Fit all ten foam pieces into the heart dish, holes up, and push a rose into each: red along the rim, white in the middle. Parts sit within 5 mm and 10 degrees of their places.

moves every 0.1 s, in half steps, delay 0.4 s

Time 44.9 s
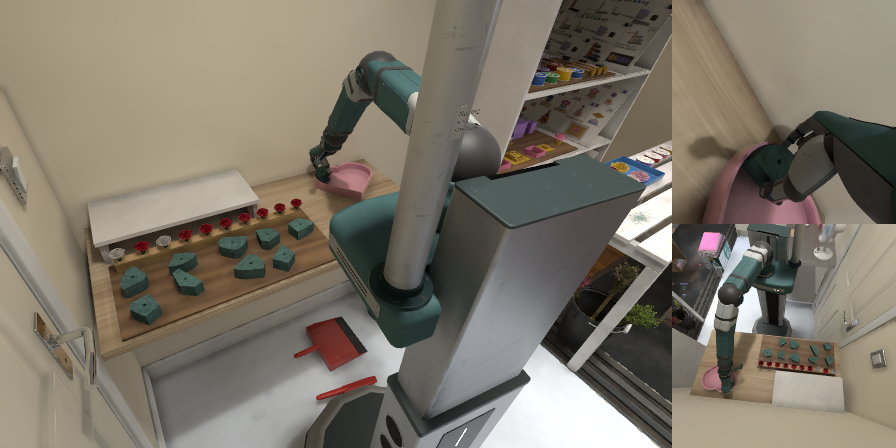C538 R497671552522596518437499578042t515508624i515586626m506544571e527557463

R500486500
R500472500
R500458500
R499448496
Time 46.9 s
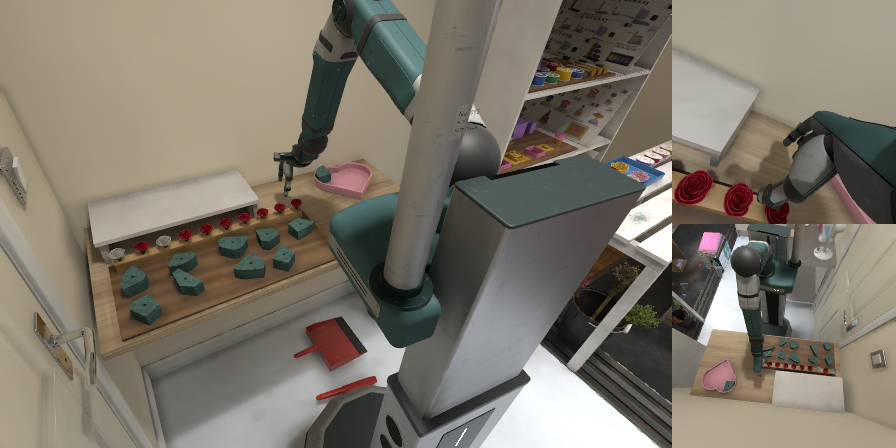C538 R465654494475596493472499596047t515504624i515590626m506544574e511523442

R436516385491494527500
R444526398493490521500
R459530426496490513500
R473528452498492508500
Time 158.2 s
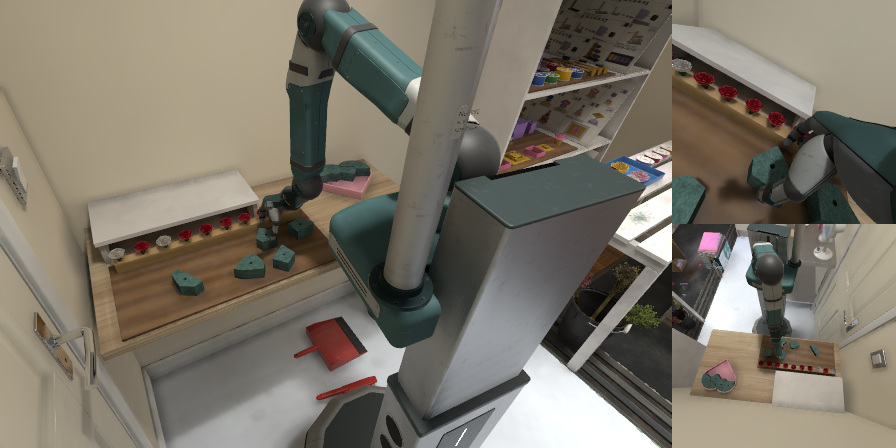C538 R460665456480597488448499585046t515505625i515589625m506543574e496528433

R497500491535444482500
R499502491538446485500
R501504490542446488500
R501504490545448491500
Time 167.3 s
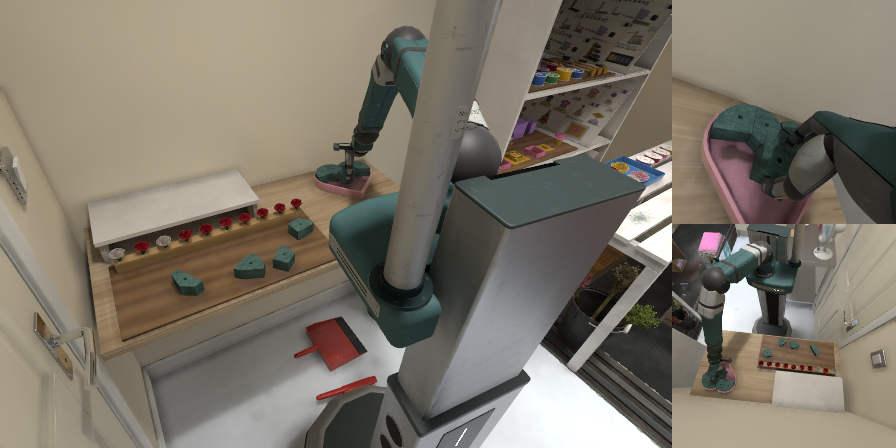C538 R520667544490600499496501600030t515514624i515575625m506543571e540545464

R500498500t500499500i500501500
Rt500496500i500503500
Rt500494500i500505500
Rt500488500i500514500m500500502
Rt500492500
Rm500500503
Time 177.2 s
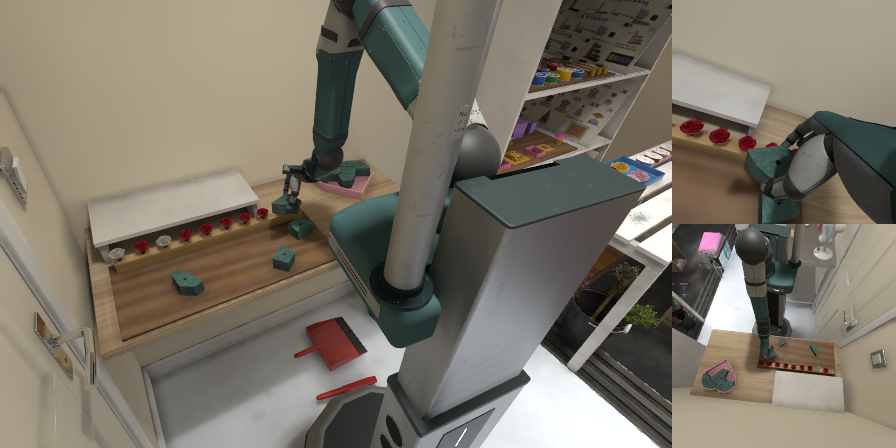C538 R475650474468594492477500597033t516513624i516579625m506543570e511515436

R570502636503524499500
R569504633500522500500
R567510626500520500500
R558526609503516499500
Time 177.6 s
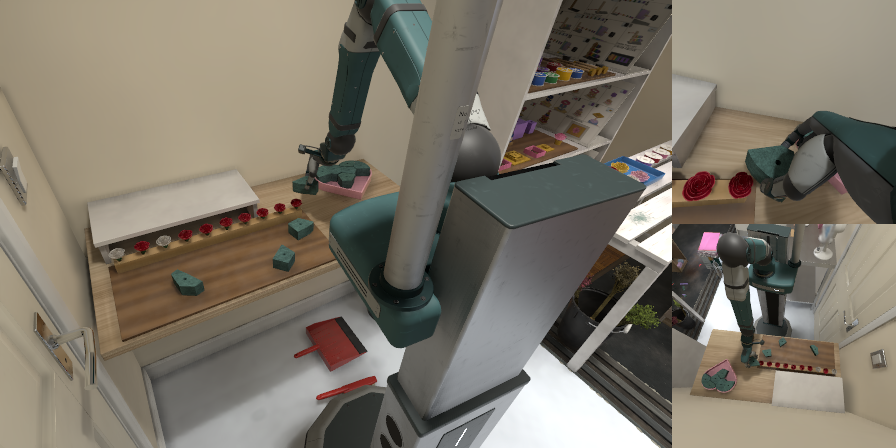C538 R488650502467594499497500600033t516513624i516579625m506543570e522518445

R547544589503512499500
R533548561
R520542536502504501500
R512524516502502501500
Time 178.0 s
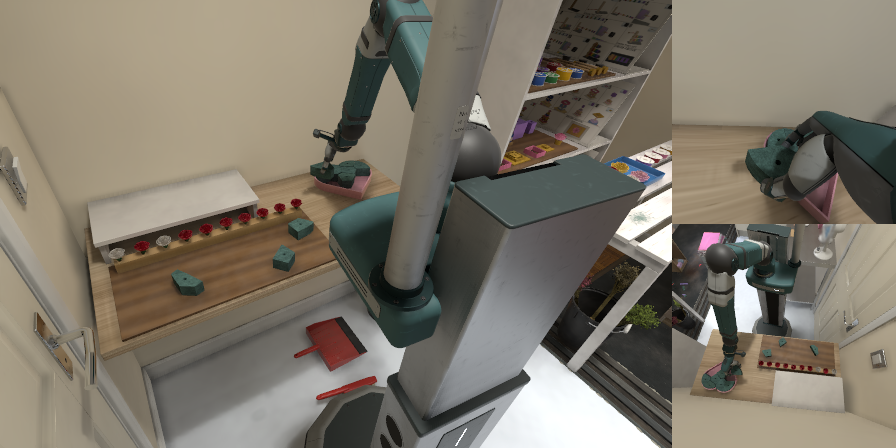C538 R501651528467594503512501599033t516514624i516579625m506543570e530525453

R505510506
hold
hold
R502500501
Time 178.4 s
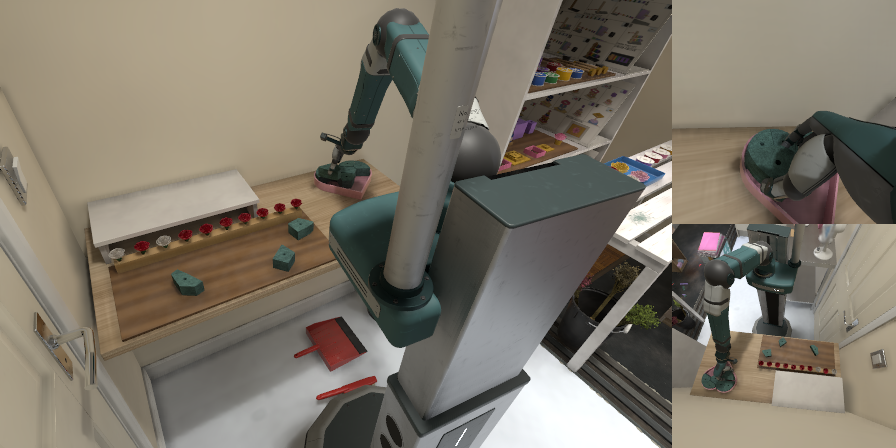C538 R506660539468594505516500599033t516514624i516579625m506543570e534537460

Rt500503500
hold
Ri500497500
hold
R500504500
R502508501
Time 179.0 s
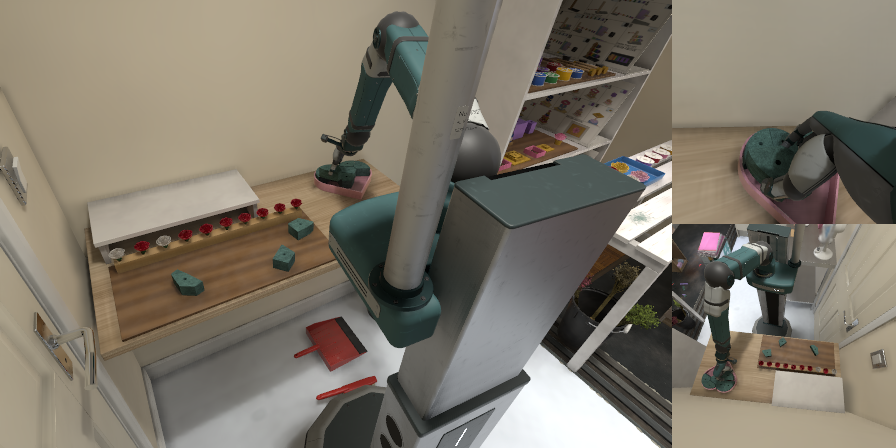C538 R507660539468594505516500599032t516514624i516579625m506543570e534538461

R502514501498500499500
R502518501
R499518504
R500512506
R501510504
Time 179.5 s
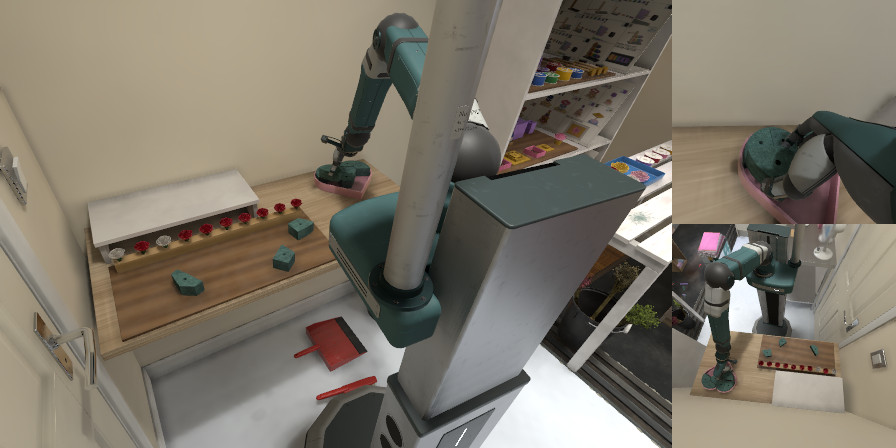C538 R507661539468595505516500599032t516514624i515579626m506543570e534539461

R501510503
R500512500
R500514500t499503500
hold
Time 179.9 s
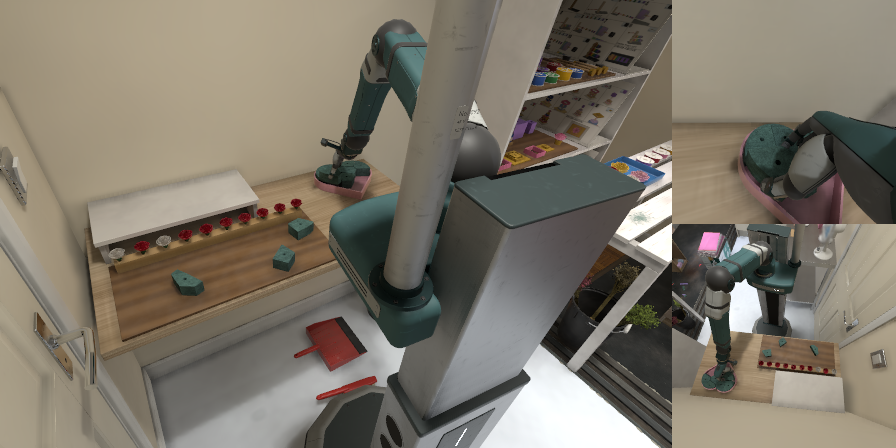C538 R507665540468595505516501599032t516514624i515578626m506543570e534542462

hold
hold
hold
Rt500501500i500499500
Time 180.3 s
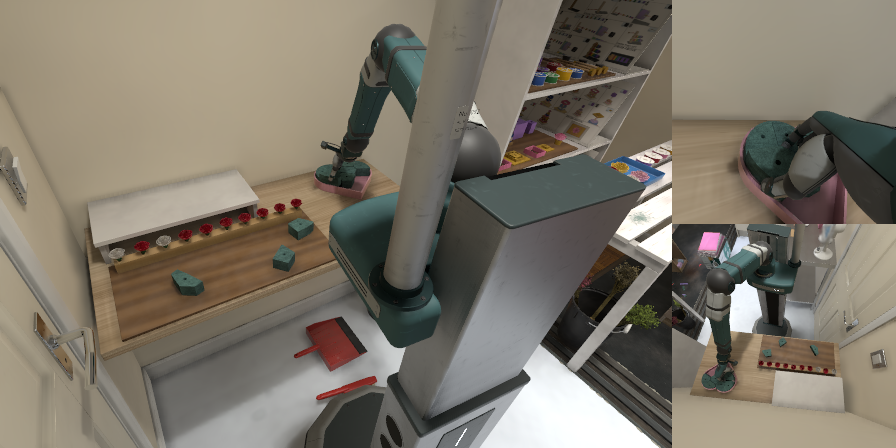C538 R507667540468595505516501599031t516515625i515578626m506543570e534544462

Rt500499500i500500501
Rt500498500i500502500
Rt500495500i500504500
Rt500493500i500508499m500500501
Rm500500503
Ri500504500
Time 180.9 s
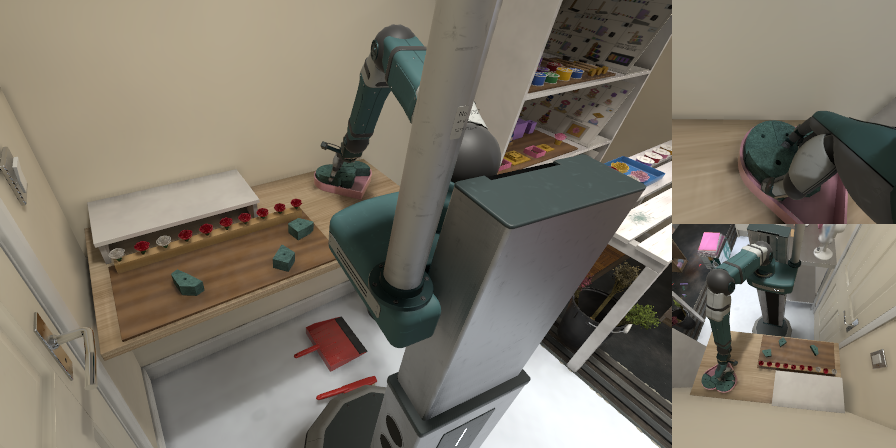C538 R507667540468595505516501599032t515514625i515579626m506543570e534544462

Rm500500503
hold
hold
R500488500
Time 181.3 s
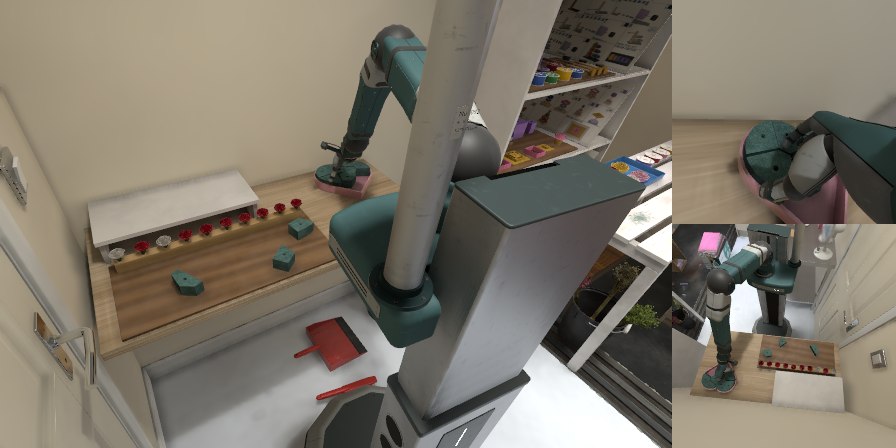C538 R507667540468595505516501599041t515508625i515586625m506543571e534544462

R500468500
R500452500
R500450500
R500462500
hold
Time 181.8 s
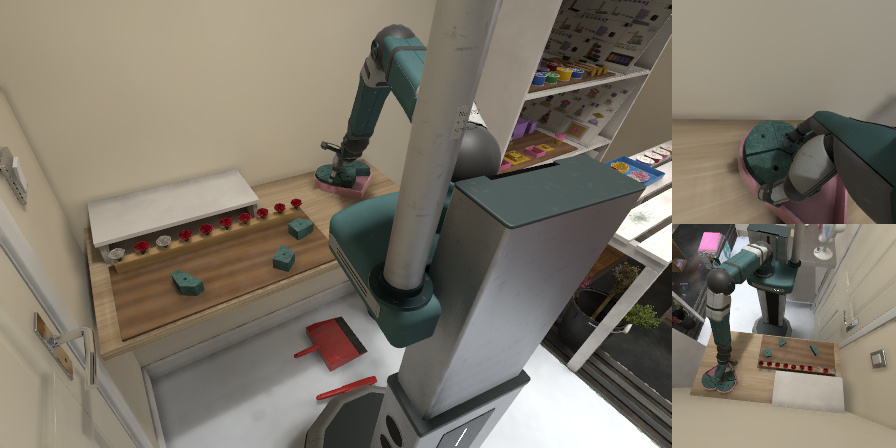C538 R507667540468595505516501599043t515507625i515587626m506543574e534544462

R500496500
hold
hold
R493492481500498500500
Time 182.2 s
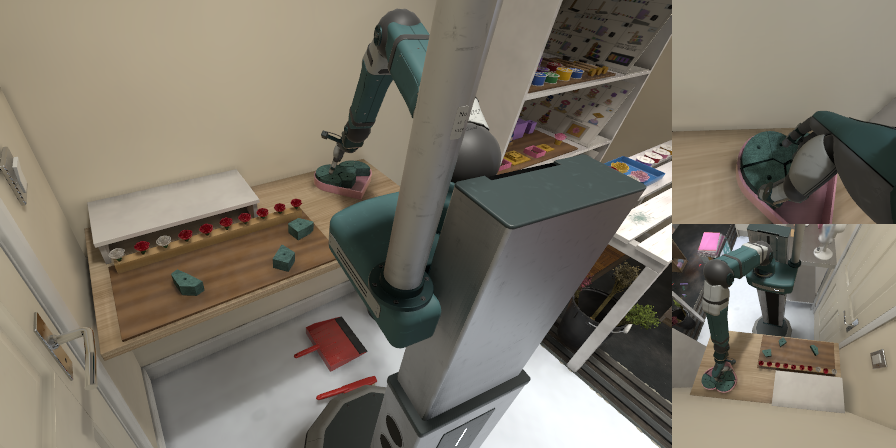C538 R507657540468595505517500599043t515507625i515587626m506543574e534536460

R486486460501494498500
R474482429501484492500
R462486402500472487500
R454492382500462481500
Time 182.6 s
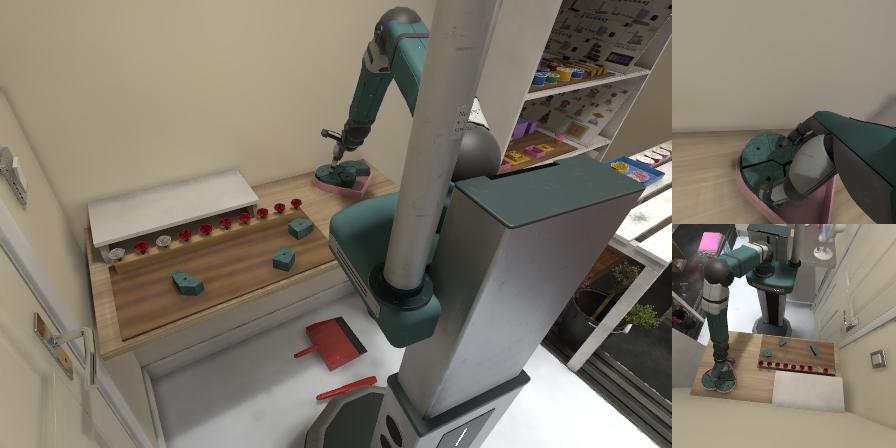C538 R507657540468595505516501599043t515507625i515587626m506543574e535536460

R448498372501454477500
R446500365502448473500
R446500365504444474500
R444502365506442475500
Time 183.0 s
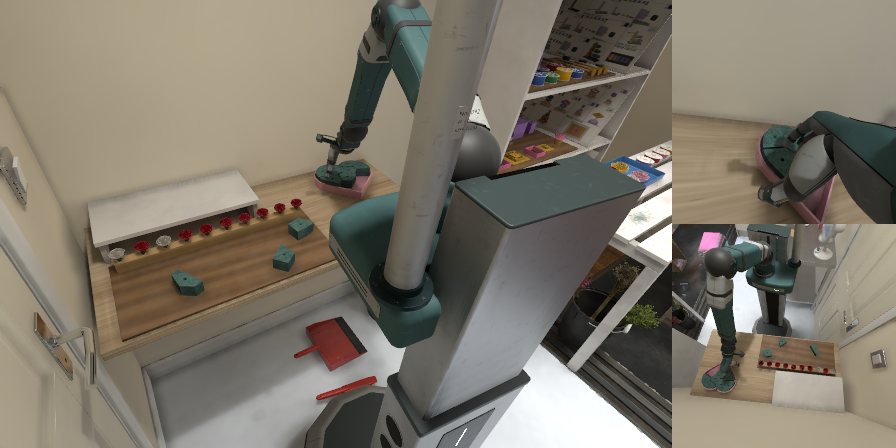C538 R501654524474596501503499600043t515507625i515587626m506543574e532528455

R446504365509442478500
R450514375507448483500
R456524389506458487500
R467530420504472493500
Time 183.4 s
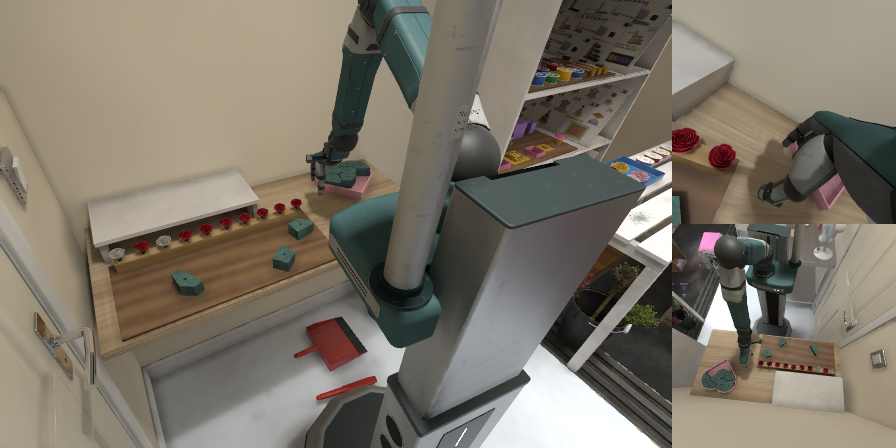C538 R492654497492600498466499594043t515507625i515587626m506543574e524519447

R478528449501484496500
R490518474
R495506490500498500500
hold
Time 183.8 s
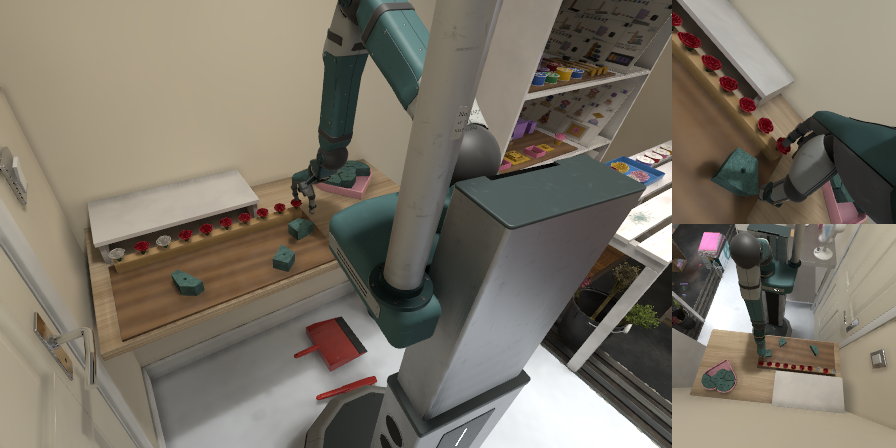C538 R484657474504600503437500577043t515507625i515587626m506543574e514517440

hold
hold
hold
R500514500
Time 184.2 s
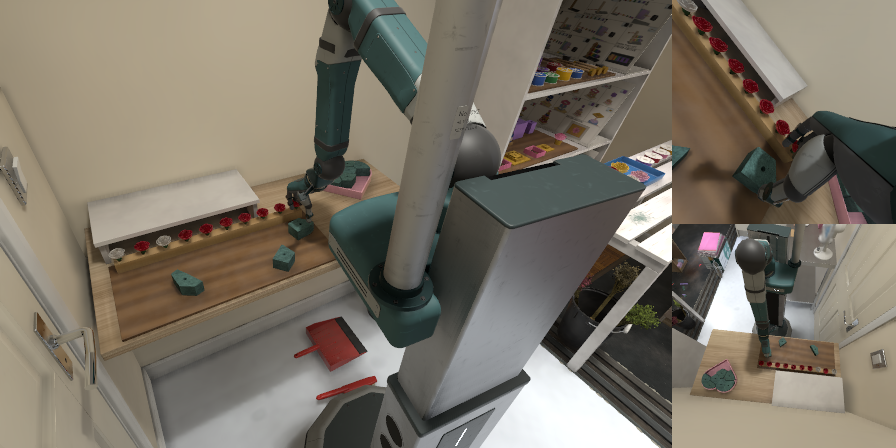C538 R482660470504600504433500574043t515507625i515587626m506543574e510520439

R499530502501498498500
R499540502
R499540502
R500534500
R500526500
R500516500
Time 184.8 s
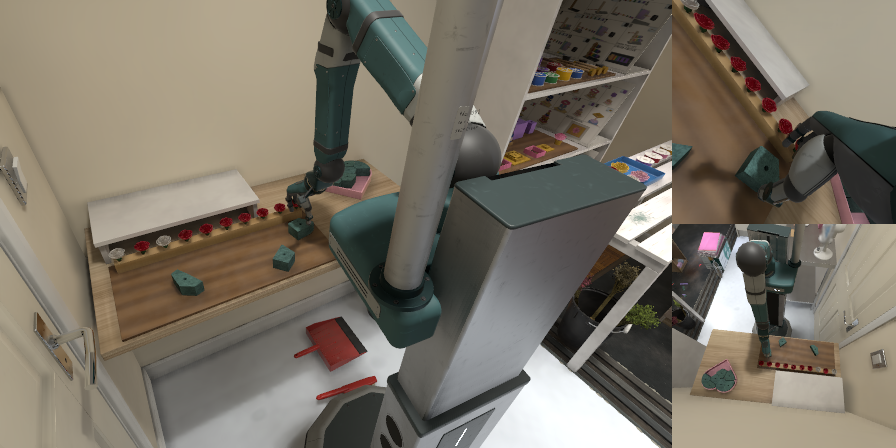C538 R482663470504600504433500574043t515507625i515587626m506543574e509523440

hold
hold
hold
Rt500511500i500490500
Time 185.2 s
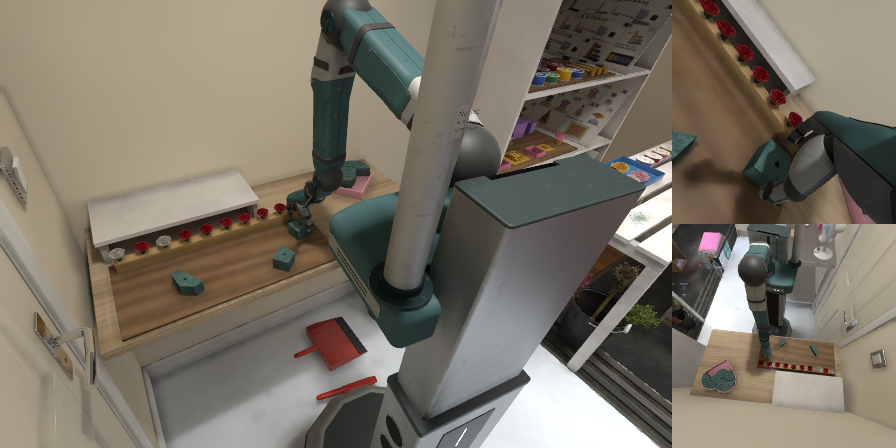C538 R482670470505600504432500574043t515507625i515587626m506543574e506529443

hold
Rt500510500i500490500
Rt500509500i500495500
Rt500499499i500497499m500500499
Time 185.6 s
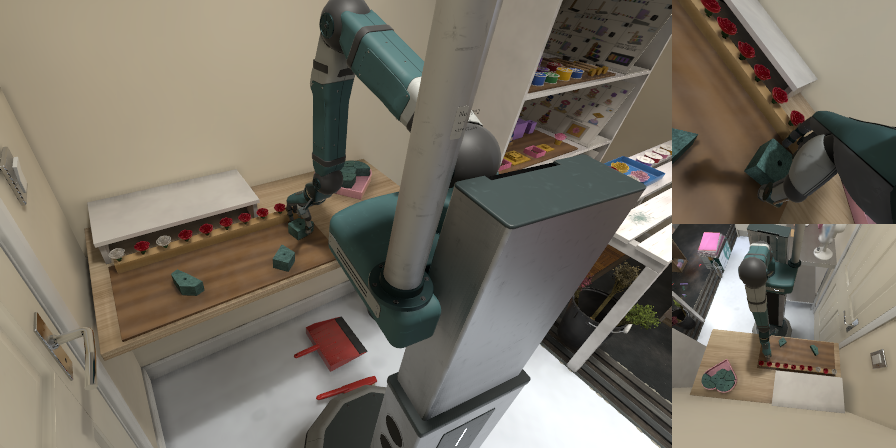C538 R482671470505600504432500574043t515507625i515587626m506543574e506530443

Rm500500498
R500500500503496499500
R500500500506488495500t500503500i500497500m500500498
R499502497512478489500m500500498
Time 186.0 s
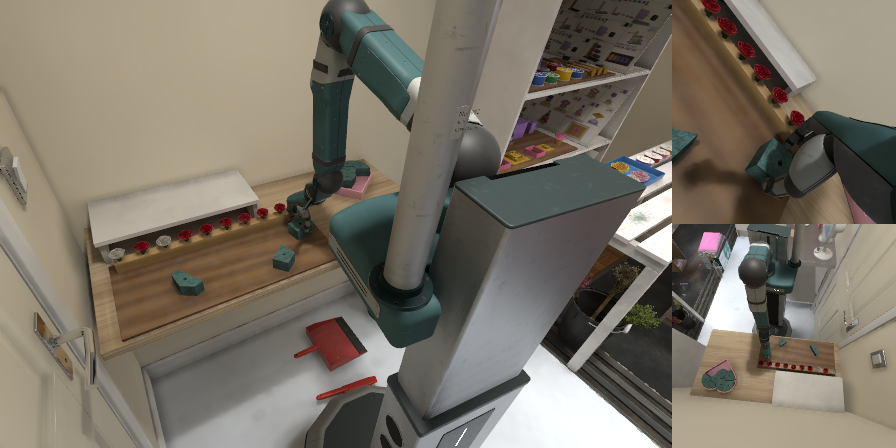C538 R482671470505600504432500574029t515517625i515578626m506543574e506530443

R497504495518466485500
R496504492524460483500
R498502493529456482500
R498502493531456483500
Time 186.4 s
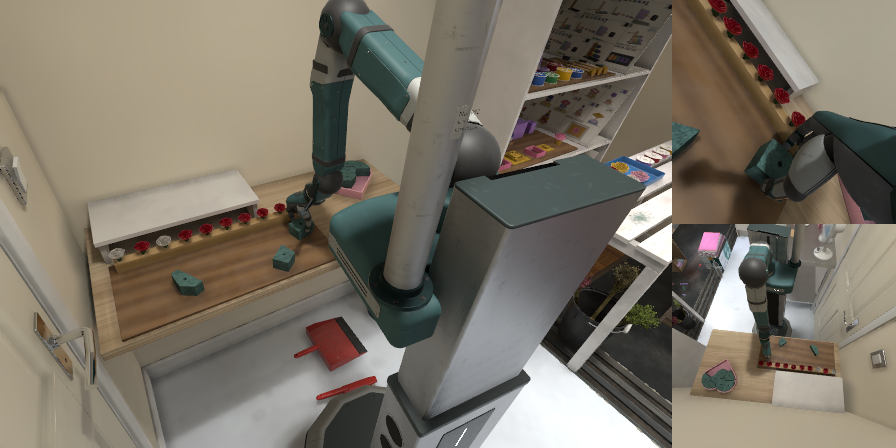C538 R482671470507600507429500570031t515514624i515577625m506543572e506530443

R499504491535458484500
R499504491536460486500
R501504492537464489500
R501504492533472494500
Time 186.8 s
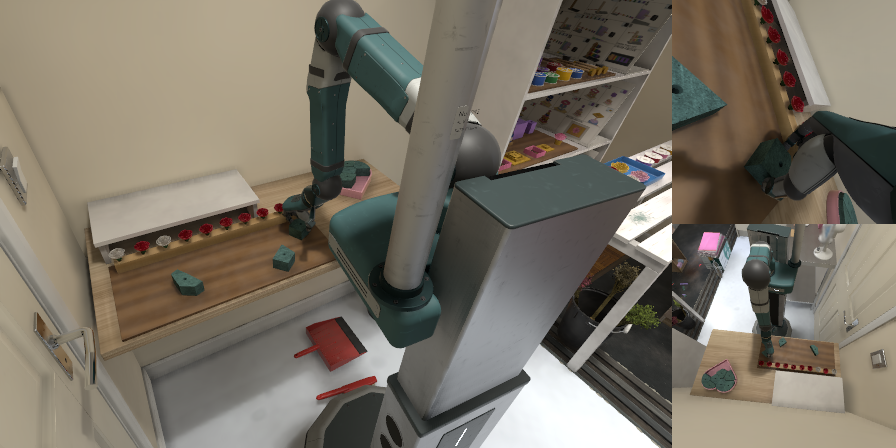C538 R482671469514595528411500546030t515515624i515577625m507543571e504532442

R500502494525480495500
R501502496516488497500
hold
hold
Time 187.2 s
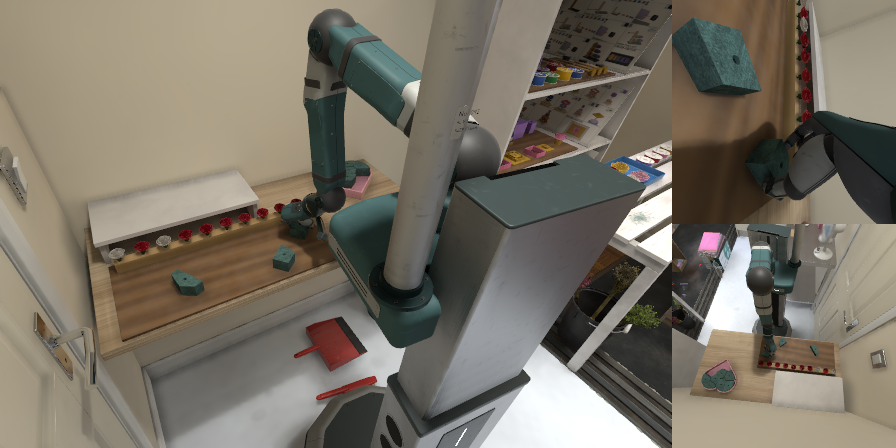C538 R481671469512583554402500521030t515515624i515576625m507543571e501536442

hold
Rt500501500
Rt500499500i500501500
R500498500t500498500i500502500
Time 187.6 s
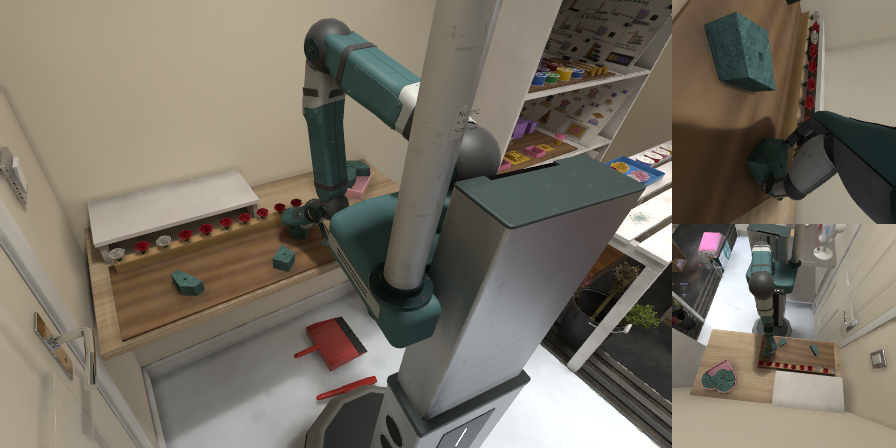C538 R481672468509578562401500513029t515515624i515576625m507543571e499540442

Rt500496500i500505500
Rt500490500i500511500m500500501
Rt500490500i500512500m500500502
Ri500508500m500500503
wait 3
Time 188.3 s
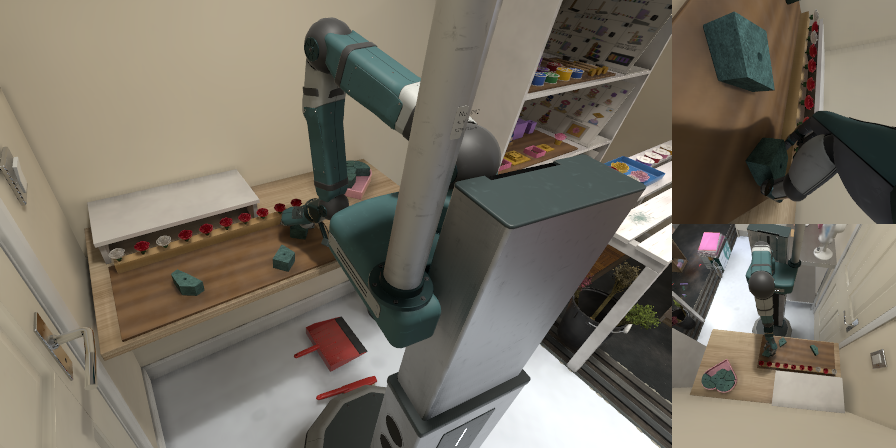C538 R481671468509578562401500513037t515511624i515582625m507543571e499540442

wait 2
R500490500
R500474500m500500501
R499468502493506502500
R499474504482514505500
R500484506468526507500
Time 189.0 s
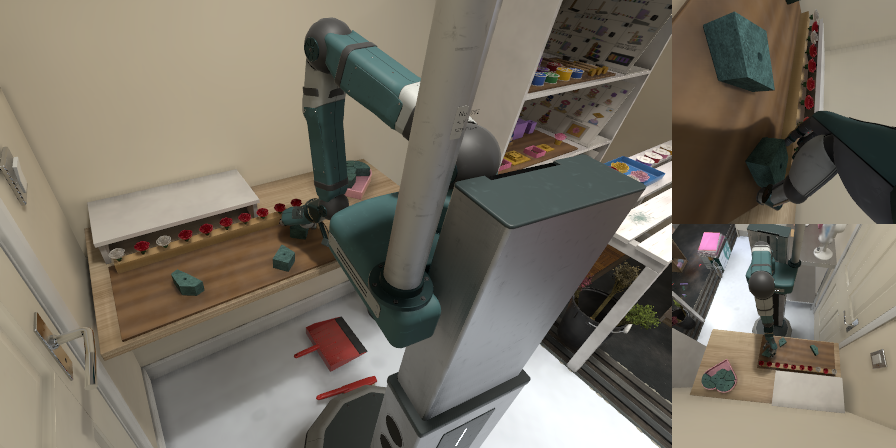C538 R481671468509578562401500513048t515503624i515590625m506543574e499540442

R500490506459536510500
R502494507455546515500
R502496507457550518500
R503496509462554521500
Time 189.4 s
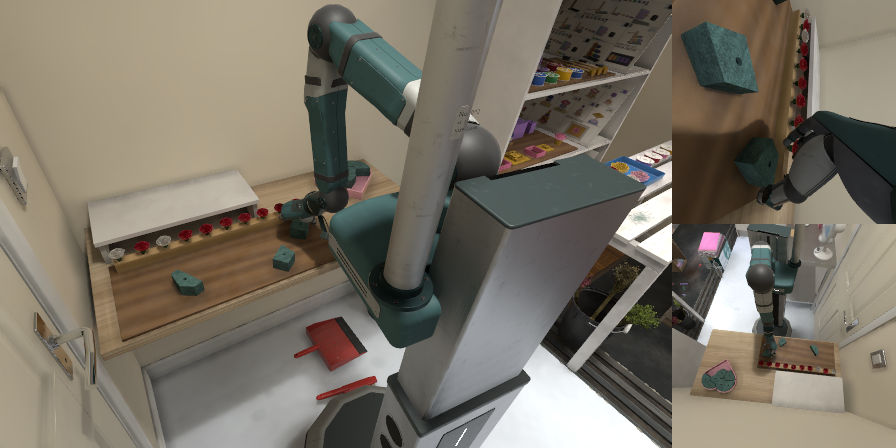C538 R481666468510581557402500518048t515503624i515590626m506543574e501533441

R504498508465556524500
R505498506469556526500
R507500504472556529500
R507500504475558532500
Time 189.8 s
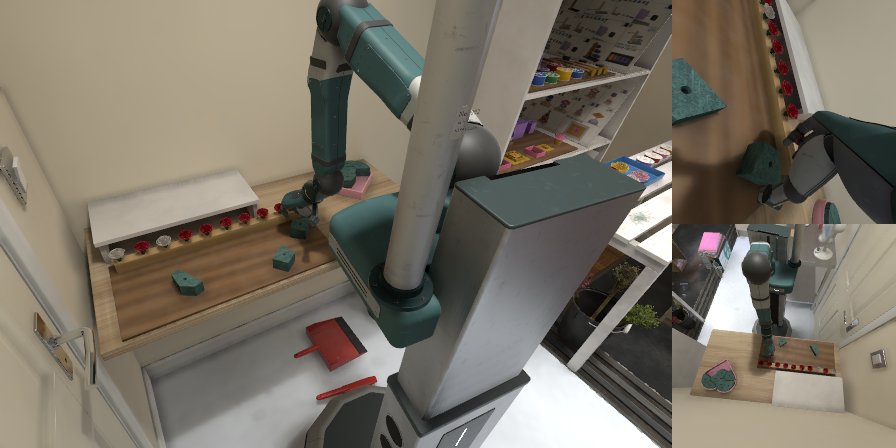C538 R482666469513596523414500551048t515503624i515590625m506543575e506526440

R510500503479558533500
R510500501483554534500
R511502499487550536500
R509506499490542532500
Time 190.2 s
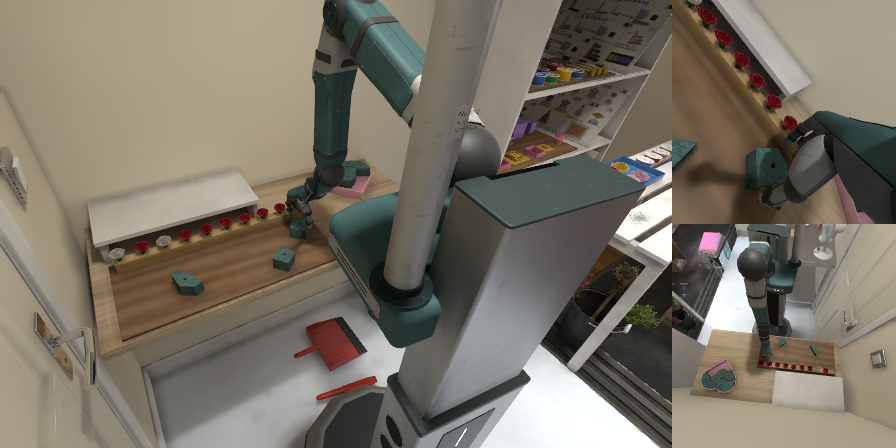C538 R482665469498600499441500581048t515503624i515590626m506543575e508525442

R506514500494530525500
R504522501497518516500
R502528501
R502524501
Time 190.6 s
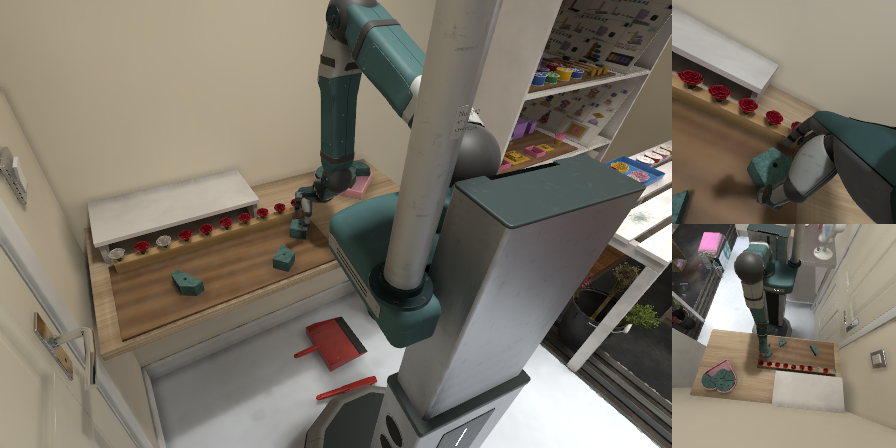C538 R483665469471596493475500597048t515503624i515590626m506543575e509529445

hold
hold
hold
Rt500512500i500489500
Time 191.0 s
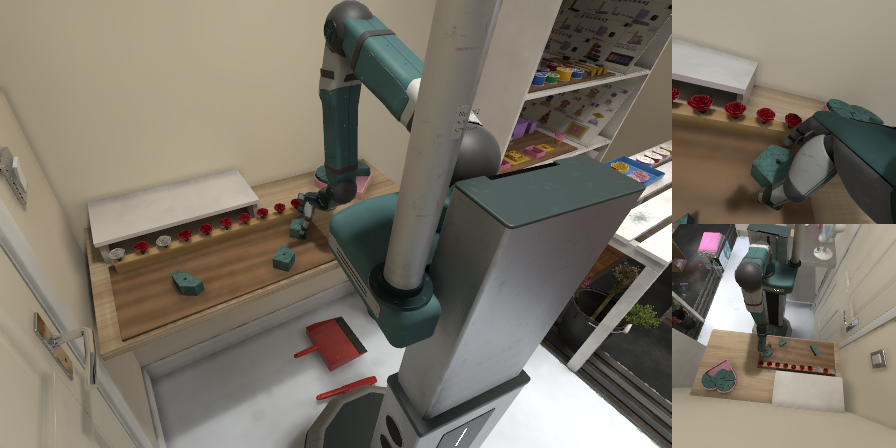C538 R483669469462592494486500599048t515503624i515590625m506543574e508534447

hold
Rt500511500i500489500
Rt500499500i501500500
Rt501500500i501498500m500500498
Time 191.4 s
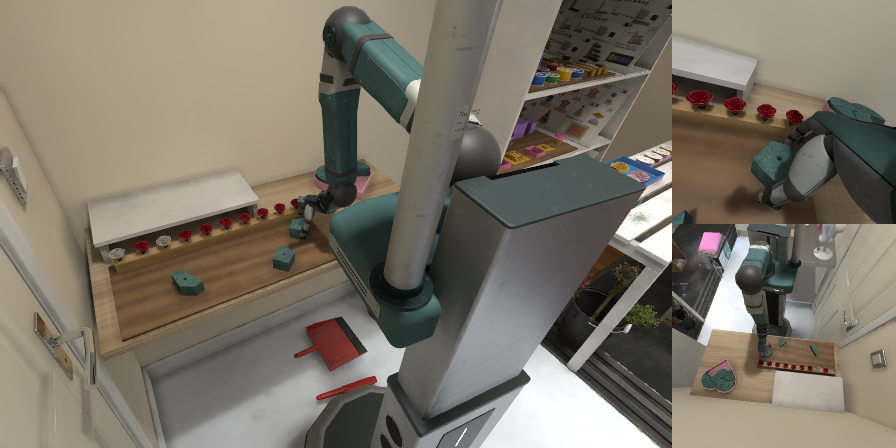C538 R483671469462592494486500599045t515506624i515587626m506543575e508535447

hold
R500500500501498498500t500502500m500500497
R498502499502492492500t500503500i500498500
R497502501503482484500m500500498
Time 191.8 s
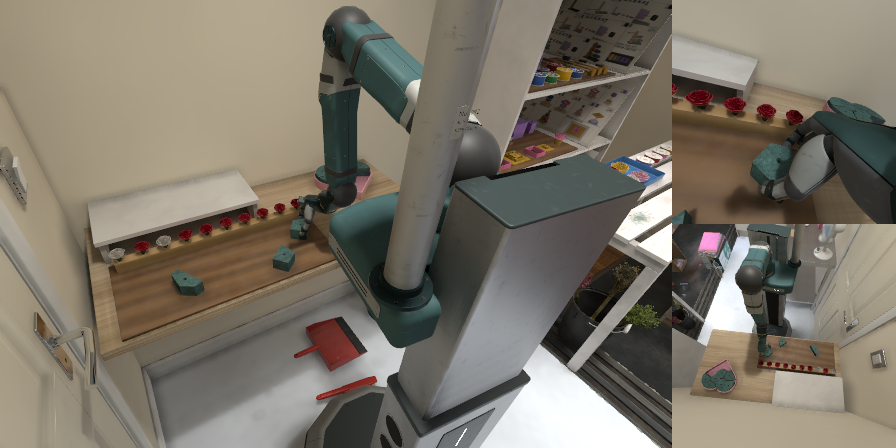C538 R483671469462592494486500599036t515511625i515582626m506543574e508535447

R496500501505472477500i500497500
R496500501509464471500
R494500500512460470500
R494500500511460472500
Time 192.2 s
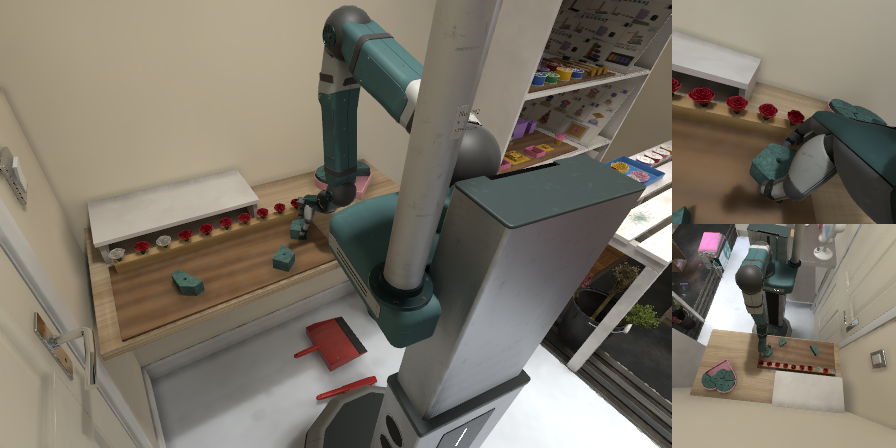C538 R483671469465594494482500598036t515511625i515581626m506543571e508535447

R494500498512462475500
R496500499510468480500
R496498499509476486500
R498498499506486494500
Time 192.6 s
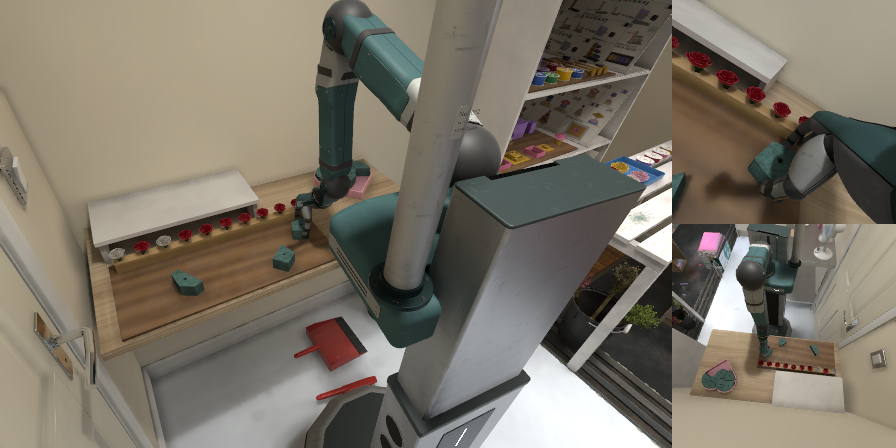C538 R483671469486599494458500591035t516512625i515580626m507543571e508532446

R499500497503494497500
hold
R500500500
Rt500503500
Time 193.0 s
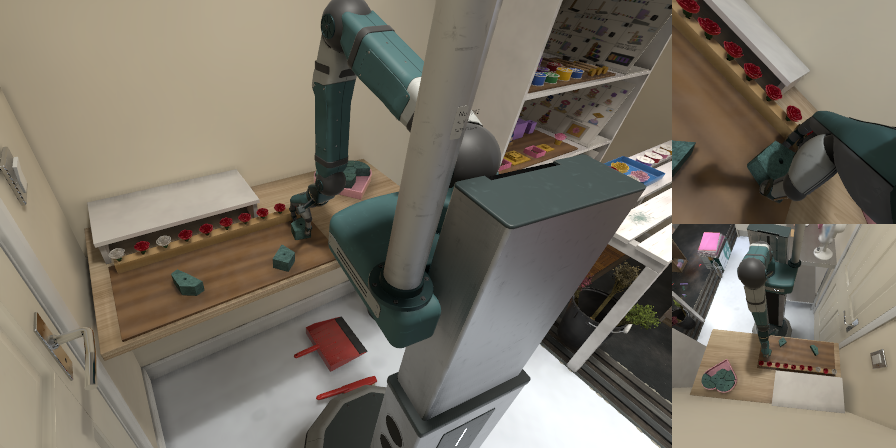C538 R483671469500600499440500580035t516512625i515580626m507543571e507530444

hold
hold
R500500500503494497500
R498500499504490495500
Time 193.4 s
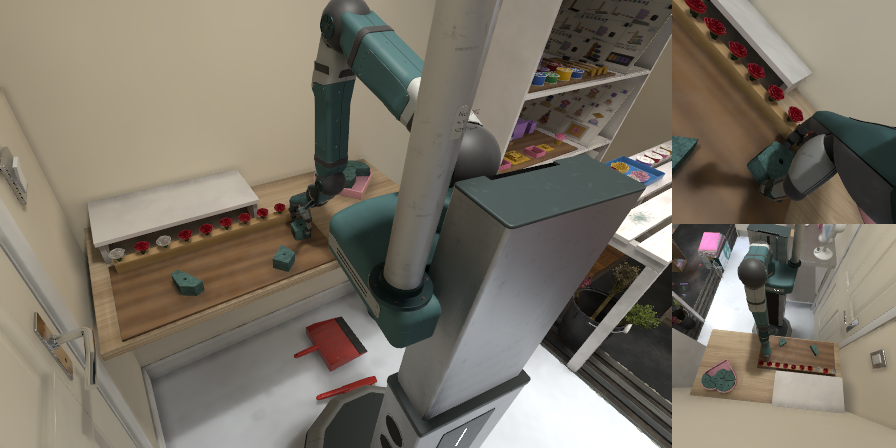C538 R483671469500600500439500579034t516512625i515580626m507543571e507530444

R500494500499502502500
R502486501493518510500
R504472501489526513500
R504458501489524513500t499503500i500497500
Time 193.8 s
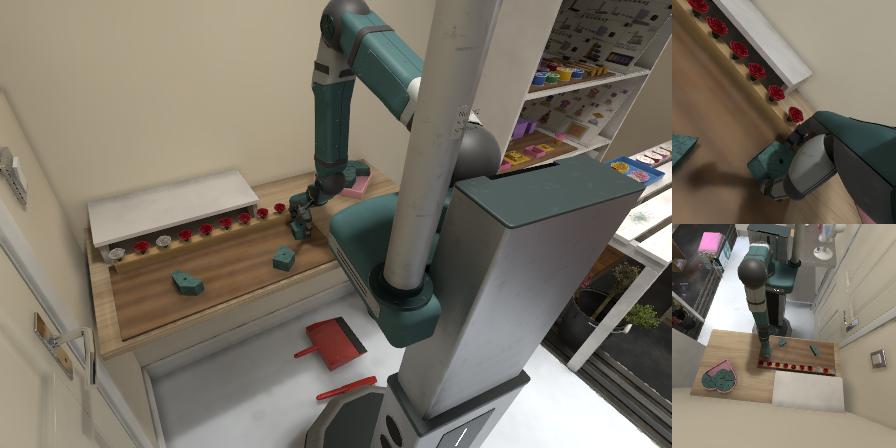C538 R483671469502600502436500577034t516513625i515580626m507543571e506530444

R502438501
R503426505499506504500
R517426526500508500500
R534438553500514500500
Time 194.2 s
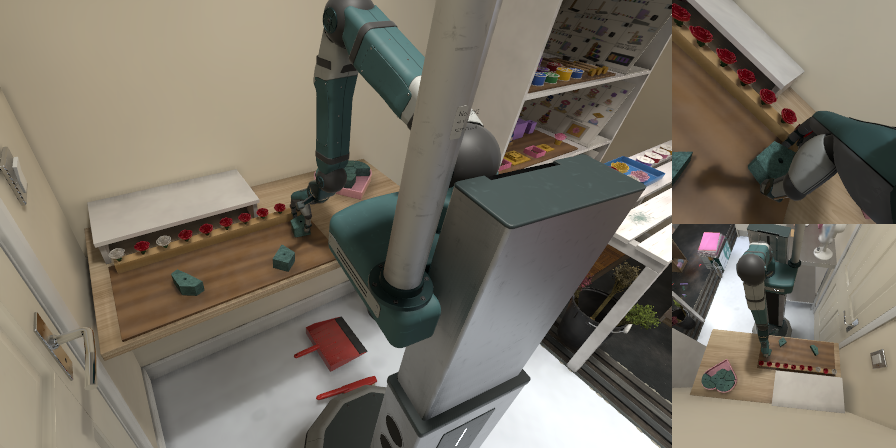C538 R483667469495600497446500584034t516513625i515580626m507543570e508528443

R553464584500522500500
R567486605500526500500
R574498616498528499500
R578500617500528500500
